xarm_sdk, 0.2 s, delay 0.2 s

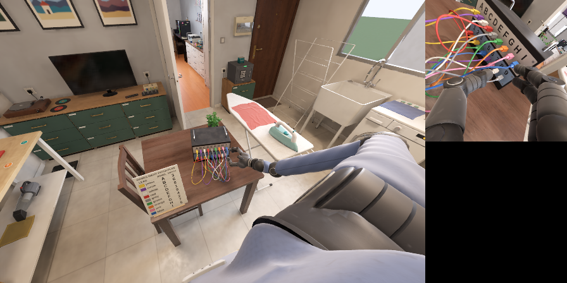R 674 -557 884, 89 19 -42, 39 -80 47, 42, tips 0 -18 177, 15 46 178, -15 47 178. Base. Camera 122 -55 1738, 61 -39 -69, -54 -84 0
arm.set_servo_cartesian([673.6, -556.7, 883.9, 131.7, -51.4, 67.3])
arm.set_gripper_position(234)
arm.move_thumb(0.0, -17.9, 176.7)
arm.move_index(15.2, 46.0, 178.4)
arm.move_middle(-15.2, 46.9, 178.3)
base.move(0.0, 0.0, 0.0)

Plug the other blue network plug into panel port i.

arm.set_servo_cartesian([691.9, -534.0, 877.6, 131.9, -51.4, 66.7])
arm.set_gripper_position(235)
arm.move_thumb(0.0, -17.8, 176.7)
arm.move_index(15.2, 46.1, 178.4)
arm.move_middle(-15.2, 47.0, 177.6)
base.move(-0.1, 0.0, 0.0)
